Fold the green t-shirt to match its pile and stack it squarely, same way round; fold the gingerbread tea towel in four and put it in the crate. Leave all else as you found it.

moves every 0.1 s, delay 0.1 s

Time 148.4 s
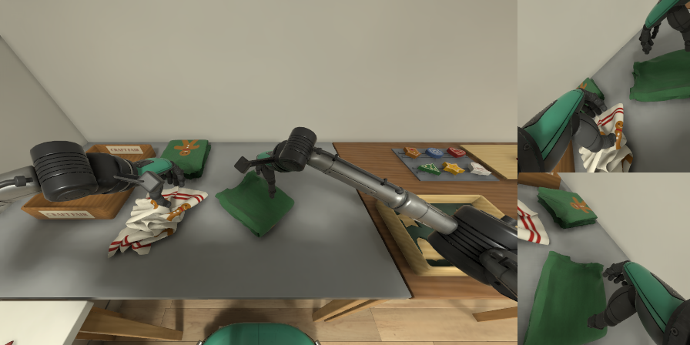C545 R509597336500600502466498594082t515499625i521595625m504596625r488597622l473594607e594570278 L447588319501600509485509401047t515485624i521422625m504422625r487421622l472419610e375538237 E500536

R535491496502502501500t500504500i500497500 L515502500501493500500
R538491495502502501500t500509501i500494501m500496500r500498500l499502500 L517502500501491501500e507504526
R541491495502503500500t500501500i500499500m500499500r500498500 L520504500500490501500e511507532
R542491496502503500500t500505500i500496500m500497500r500497500l500501500 L523504500501490501500
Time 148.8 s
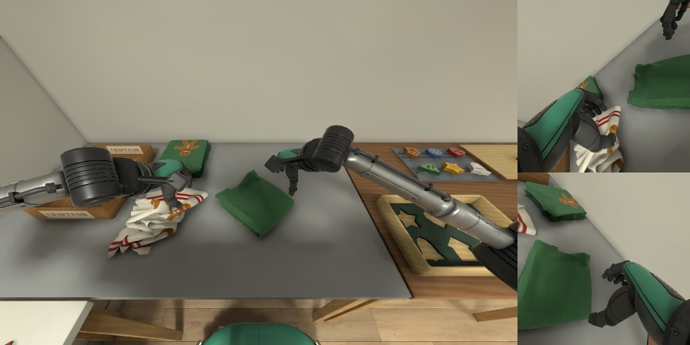C545 R525594335499600505470495595072t515505625i521591626m504594625r488594621l472594607e607567270 L454589319500599510497510401047t515485624i521422625m504422625r487421622l472419610e378541247 E500536

R544492496503503501500t500497499i500501499e533480470 L525506500501490501500
R545492495503503501500t500502500i500499500r500498500l500498501 L526506501501489501500
R546492494503503500500t500498500i500501500m500498500 L528507500501488500500
R545493495502503500500t500500499i500499500m500498500r500498500l500499501 L530507500501487501500
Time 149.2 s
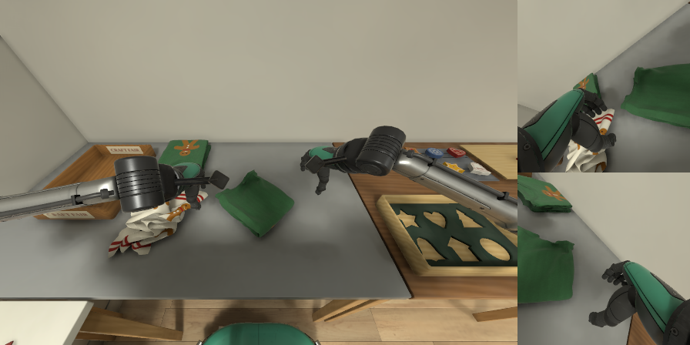C545 R544590333498600510474490596071t515505625i521590625m504591625r488592621l472593608e620558256 L465592319498599511513511402047t515485624i521422625m504422625r487421622l472419610e387547263 E500536

R543493495502503501500t500503500i500497500m500499500 L530507500501487501500
R542494495502502501500t500501500i500498500m500498500r500497500l500499501 L531508501501487501500e540513537
R540494495503502501500m500498500 L532508501501487501500
R538495496503503500500t500501500i500498500m500497500r500497500l500497501 L532508500501487501500
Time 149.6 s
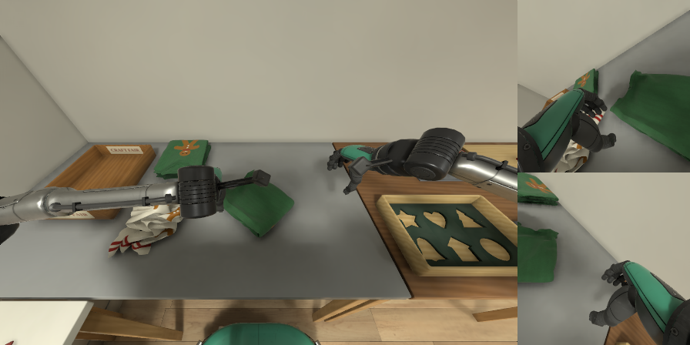C545 R561588332497599513477486596068t515506625i521588625m504589625r488589621l472591609e629545241 L478595320495599512532513406047t515485624i521422625m504422625r487421622l472419610e403554279 E500536

R534495496502503500500t500503500m500499500 L532509500501488501500
R530496497501502501500t500509500i500495500m500499500r500498500l500499500 L531508501501488501500e544505522
R525496498501501501500t500501500i500499500 L531508501501488500500e543486524
R521498498501501500500t500506500i500496500m500496500r500498500l500500499 L530508501501488500500e543473523
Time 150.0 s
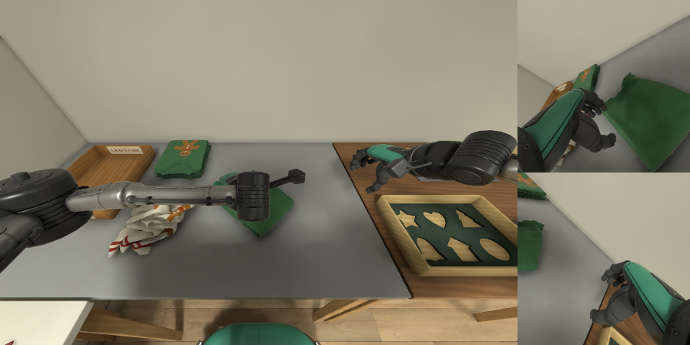C545 R574586331497599516481484597060t515511625i521585625m504588625r488587621l473585610e631533231 L491599320492599512548514414047t515485624i521422625m504422625r487421622l472419610e422555289 E500536

R515498498501501500500t500498500i500499500m500497500l499502499 L528507501501489501500e542473518
R510498499501501500500 L526506501501489501500e541478513
Ri500501500 L524506500501490500500e538485508
L523506500501491500500e535490505
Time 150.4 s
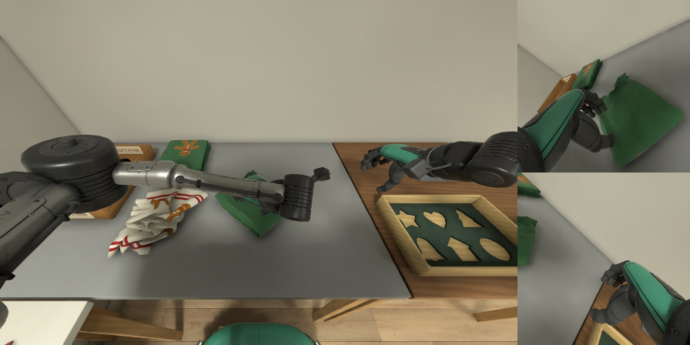C545 R579585330497598517482483597059t515510625i521583625m504585625r488585621l473584611e631529228 L502602321489599512561516423047t515485624i521422625m504422625r487421622l472419610e439546296 E500536

L521505500501492500500e531493502
L518505500500493500500e527496501
R500500499 L515503500500494500500e521496500
L512503500500495500500e517498499
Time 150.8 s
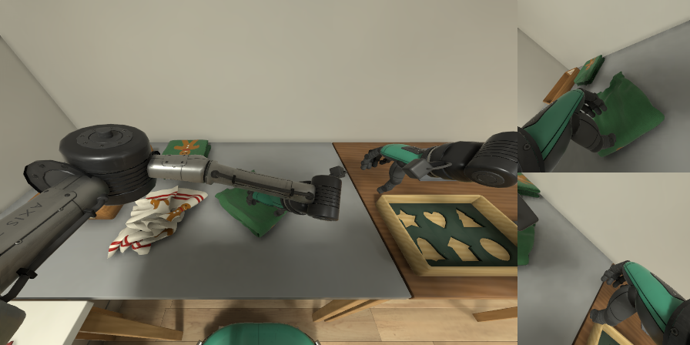C545 R579585330497598517482483597060t515509625i521584625m504585625r488585621l473583611e631529228 L510604321488599512569517430047t515485624i521422625m504422625r487421622l472419610e451543296 E500536

L508501501501497500500e512496499
L505502500500498500500e508495499
hold
hold
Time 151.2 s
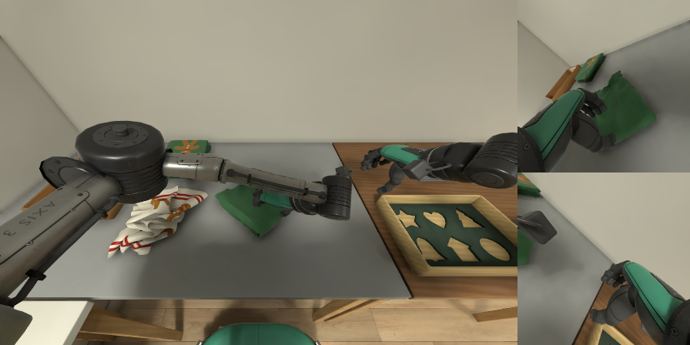C545 R579586330497598517482483597060t515509625i521584625m504585625r488585621l473583611e631529228 L512605322487598512572517433047t515485624i521422625m504422625r487421622l472419610e455542296 E500536

hold
hold
L501501500i500499500m500499500
L502504501t500501500r500499500l500499500
L504507501500501499500
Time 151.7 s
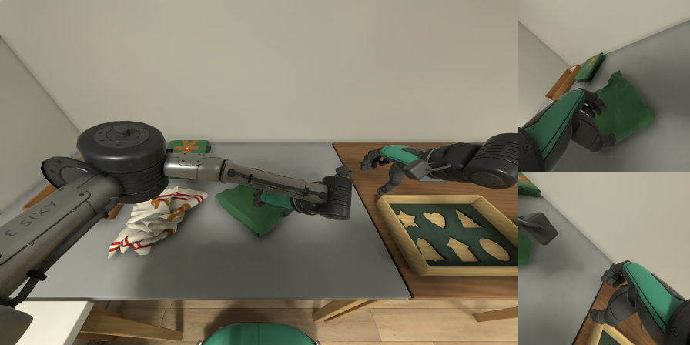C545 R579586330497598517482483597060t515509625i521584625m504585625r488585621l473583611e631529228 L513606322487598512572517433048t515485624i521422625m504421625r487421622l472418610e455543296 E500536

L504509501t500502500i500499500m500499500e501510499
L504510501499501499500t500501500e500513499
L503510500499501499500e500514498
L502509500e499512498
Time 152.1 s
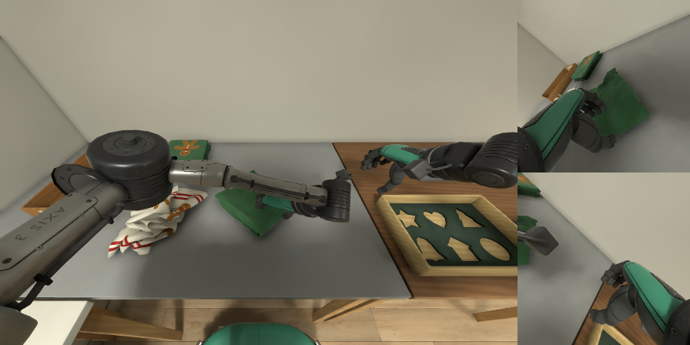C545 R579586330497598517482483597060t515509625i521584625m504585625r488585621l473583611e631529227 L514610322489599511571516431050t515486624i521421625m504420625r487420622l472418610e456547295 E500536

L500509500e499511498
L500509500
L500509500
L500509500
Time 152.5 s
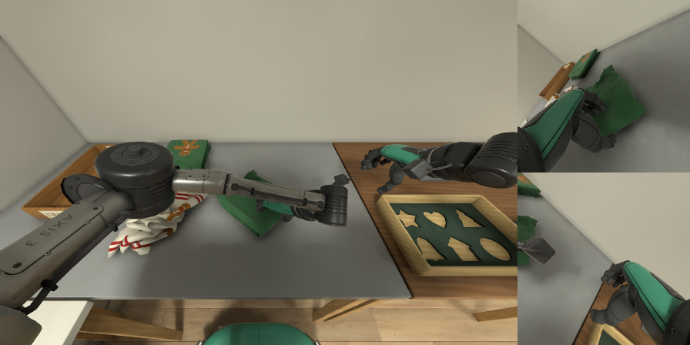C545 R579586330497598517482483597060t515509625i521584625m504585625r488585621l473583611e631529228 L515614322489599511571516431050t515486624i521421625m504420625r487420622l472418610e456551295 E500536

L500508500e499510497
L500507500e499513497
L499506500e499511497
L499505500
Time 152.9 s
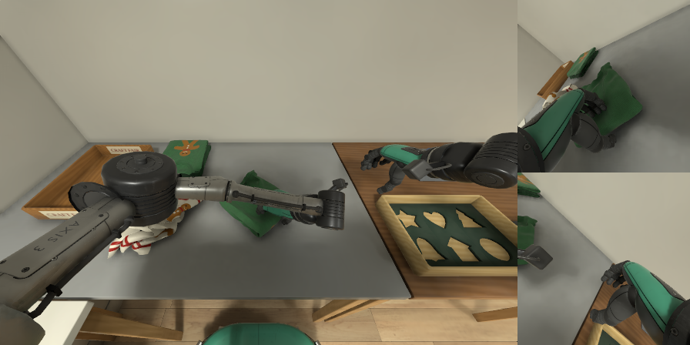C545 R579586330497598517482483597060t515509625i521584625m504585625r488585621l473583611e631529228 L515617322489599511571516431050t515486624i521421625m504420625r487420622l472418610e456555294 E500536

L499504500
hold
R500500501
Li500499501
L499504500t500501501
hold
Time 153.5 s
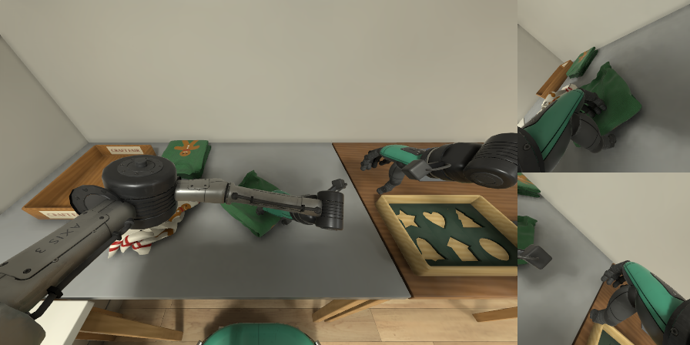C545 R579586330497598517482483597060t515509625i521584625m504585625r488585621l473583611e631529228 L515617322490599511571515431050t515485625i521420626m504420625r487420622l472418610e455556294 E500536

Lt500498500i500501500r500504500l500503500
Lt500492499i500505499m500502500r500506500l500506500
Lt501485498i500508499m500504499
Lt502477496i500512498m500507499
Lt501480495i500512498m500507499r500504500l501503500
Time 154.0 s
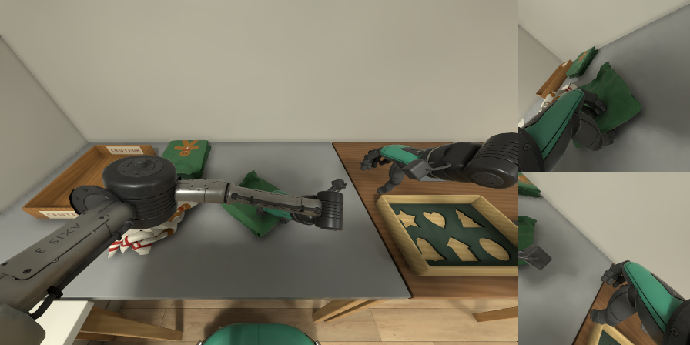C545 R579586330497598517482483597060t515509625i521584625m504585625r488585621l473583611e631529228 L514618322489599511571515431031t516471623i521426625m504424624r487426622l472424610e455556293 E500536

Lt500494499i500507499r500505500l501505500
L501502499t499505502i500502500m500504500r500506500l500506500
Lt499507503m500502501r500504500
L500503500t499508502i500499501m500500501r501500500l500500499
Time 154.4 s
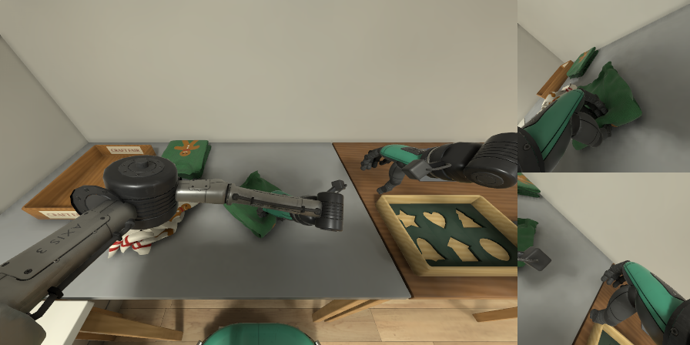C545 R579586330497598517482483597060t515509625i521584625m504585625r488585621l473583611e631529228 L514618322488599511571516431023t516468623i521431624m504429624r487431622l472430610e456556294 E500536

Lt500510502i500497501m500498501r500496500l500495500
Lt500510501i500496501m500497501r500495500l500494500
Lt500510501i500495501r500495500
Lt500510501r500496500
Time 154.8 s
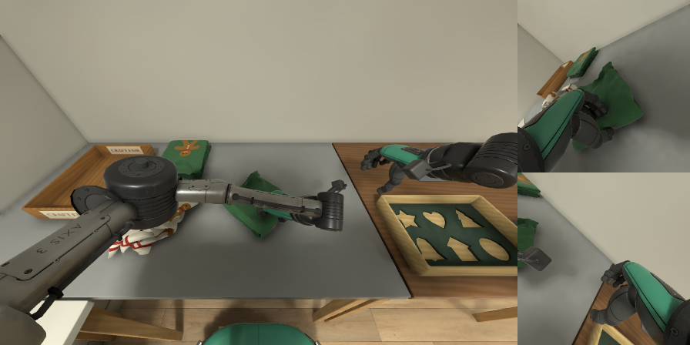C545 R579586330497598517482483597060t515509625i521584625m504585625r488585621l473583611e631529228 L514618322489599511571516431032t515474623i521428625m504427625r488427622l472424609e456556294 E500536

Lt500510501i500497500m500498500
Lt500511501i500497500
Lt500505501i500501500m500501500r500502500l500502500
Lt500499501i500503500r500505500l500504500
Lt501489499i500507499m500503500r500506500l500505500
Lt501481496i500511498m500505499r500505500
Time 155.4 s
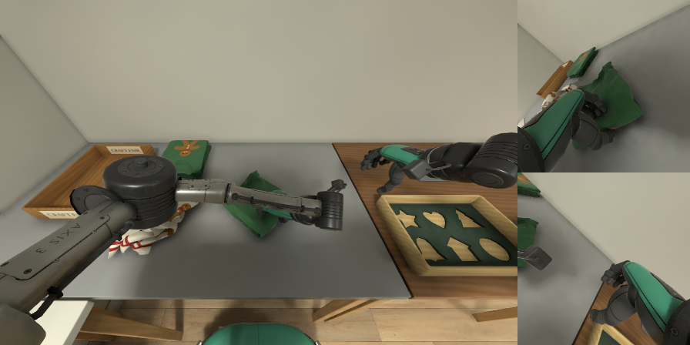C545 R579586330497598517482483597060t515509625i521584625m504585625r488585621l473583611e631529228 L514617322489599511571516431034t515476624i521427625m504427625r488428622l472427609e456556294 E500536

L499504500t502477493i500513497m500507499r500504500l500503500
Lt501487496r500505500l500504500
L500503499m500504500r500505500l500505500
Lt500501501i500505499r500504500
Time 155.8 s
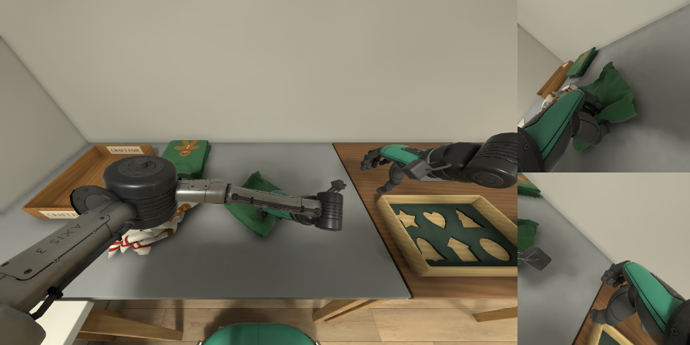C545 R579586330497598517482483597060t515509625i521584625m504585625r488585621l473583611e631529228 L514618323488599511571516431009t516458620i521435624m504433624r488433622l472432609e456556293 E500536

L500504500t500495499i500508499m500504500r500503500l501503500
Lr500503500
Lt501489496i499510498m500504500r500503500l500502500
Li499510497m500505499r500504500l500502500
Lt501488495i500512497m500505499l500503500
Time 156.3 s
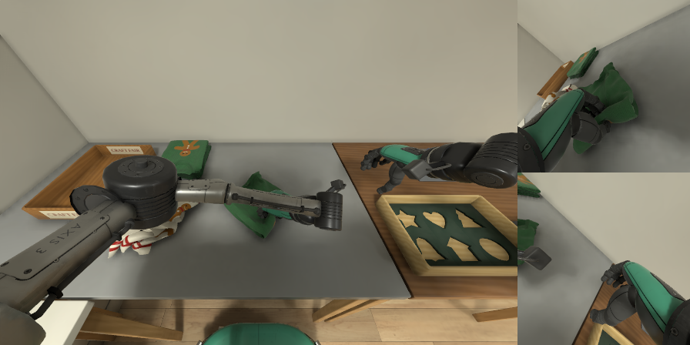C545 R579586330497598517482483597060t515509625i521584625m504585625r488585621l473583611e631529228 L514618323488599512571517431007t516458621i521437625m504436624r488437622l472436609e456556294 E500536

L500505499t502487495m500505499
Lr500503499
Lt502486494i499512496m500505499l500501500
Li499513496r500503500l500502500
Lm500505499r500503500
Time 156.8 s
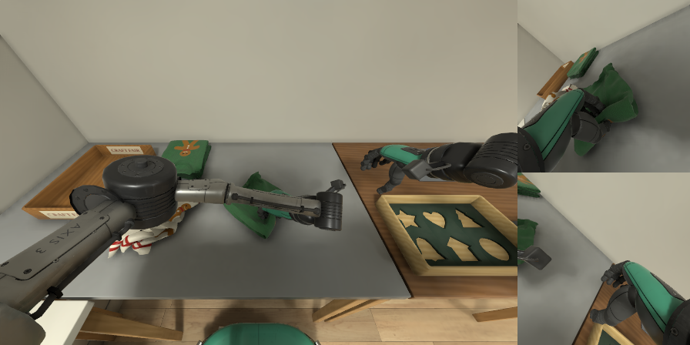C545 R579586330497598517482483597060t515509625i521584625m504585625r488585621l473583611e631529228 L514618323488599512571517431005t516458621i521438625m504438624r487440622l473440609e455556294 E500536

hold
L500505499t502485494m501505499
Li499514496
hold
Lt502484493m500506498r500503499l500501500
Li500514495
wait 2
L500503499
L499500500
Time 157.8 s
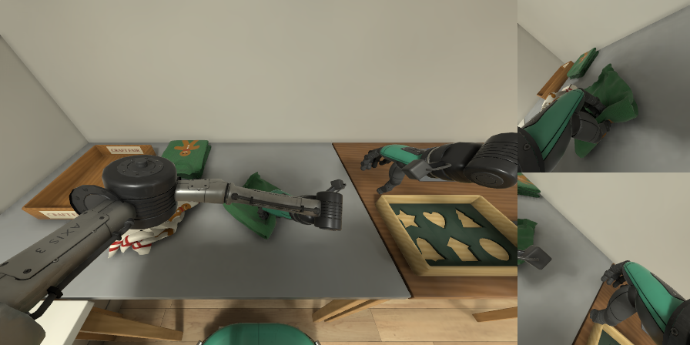C545 R579586330497598517482483597060t515509625i521584625m504585625r488585621l473583611e631529228 L514618323488599512571517431004t516458622i521438625m504439624r487442622l472441609e455556294 E500536

L498496501499501499500
L498490502i499514495e496488504
L497485503499501500500m500505498l500501500e496479506
L496481503499502500500e496475506
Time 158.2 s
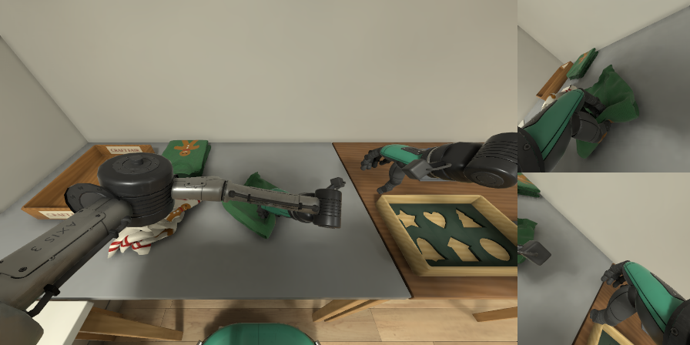C545 R579586330497598517482483597060t515509625i521584625m504585625r488585621l473583611e631529228 L513614323489599511570515430004t516458622i521438625m504440624r487443621l472441609e454551295 E500536

L496479503r500501500e495473505
L496478504500502499500t502483493e495472504
L495479504e494473503
L495479504499502500500i500514495e492479501
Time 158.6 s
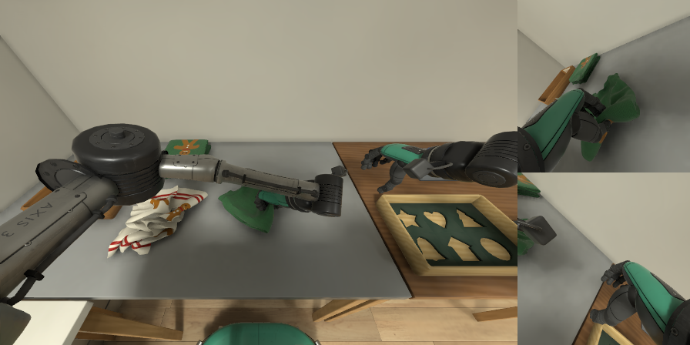C545 R579585330497598517482483597060t515509625i521584625m504585625r488585621l473583611e631529227 L512606325490599511568515428004t516458622i520438625m504440624r487444621l472442609e451539296 E500536

L495480505499503500500i500515495m500506498e491483501
L494479506499504500500e490480500
L492479507499504500500r500501500e489477500
L491477508499505499500t501482492l500501500e486477499
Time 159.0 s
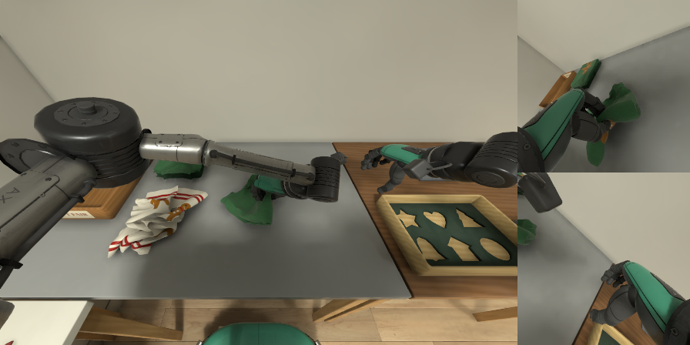C545 R579586330497598517482483597060t515509625i521584625m504585625r488585621l473583611e631529228 L509597327491599510565514425003t516458622i521439625m504440625r487444621l472442609e447531297 E500536

L489478508499506499500e482482498
L489476510499507499500
L488476510500507500500
L488478510499508500500
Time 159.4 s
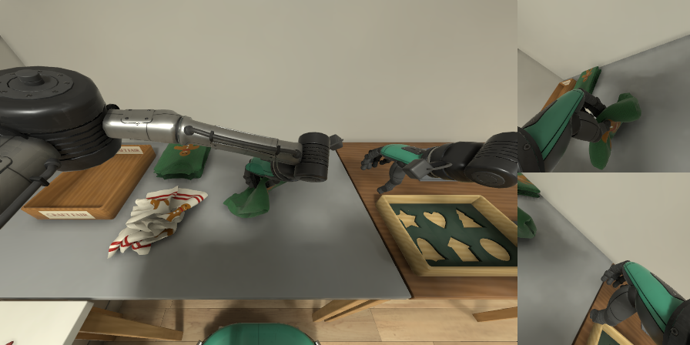C545 R579586330497598517482483597060t515509625i521584625m504585625r488585621l473583611e631529228 L505588331493599510558512420003t516458622i521439626m504440625r487444621l472443609e439525296 E500536

L488477510499508499500
L488477510499508499500m501506498r500501500
L488478509500508500500
L488479508500509500500e480486492
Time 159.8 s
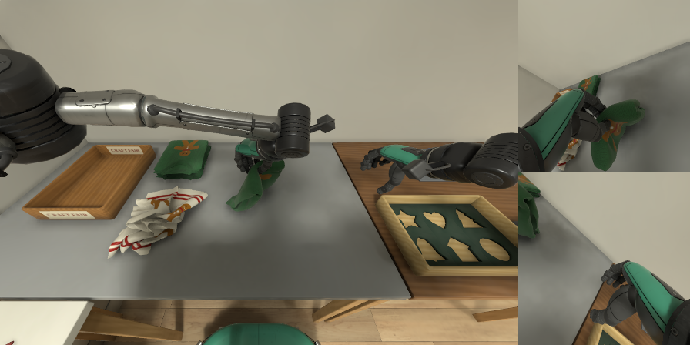C545 R579586330497598517482483597060t515509625i521584625m504585625r488585621l473583611e631529228 L500579335495599509549511413003t517458622i521439626m504440625r487445621l472443609e430520293 E500536

L488479508500509499500t501482492
L488479508499510499500
L487479507499511500500
L486478508500512500500i499516495
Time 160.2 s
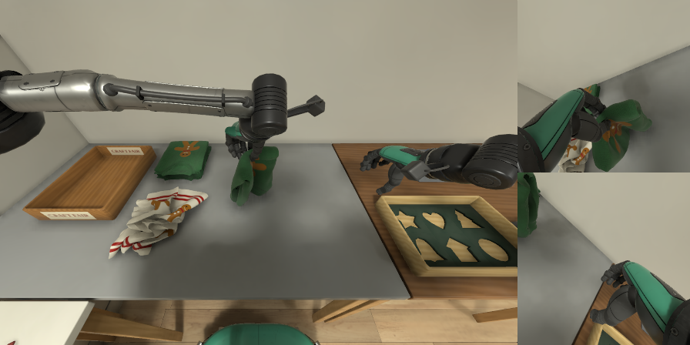C545 R579587331497598517482483597060t515509625i521584625m504585625r488585621l473583611e631530228 L495571339496600509536510407003t517458622i521439626m504440625r487445621l472443609e421517290 E500536

L486478508500512499500
L486479507499512499500e477502490
L488482506499511500500m500507497r500501500l500501500
L490485505500510500500
